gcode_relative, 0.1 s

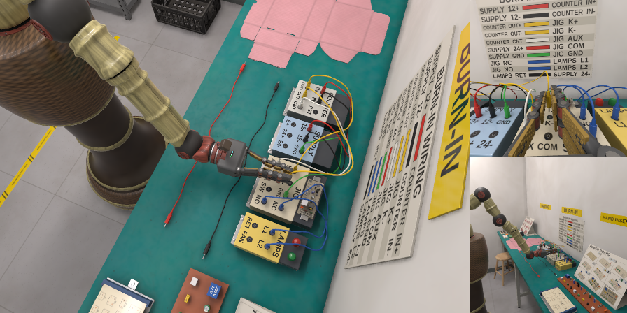R 778 -300 112, 98 -21 -4, -21 -98 1, 10. Base. Camera 711 -587 895, -8 38 -92, 99 11 -5

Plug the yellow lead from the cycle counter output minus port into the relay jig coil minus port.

G91 G1 X2.2 Y-0.4 Z-1.0 A0.0 B0.0 C0.0 S0.0
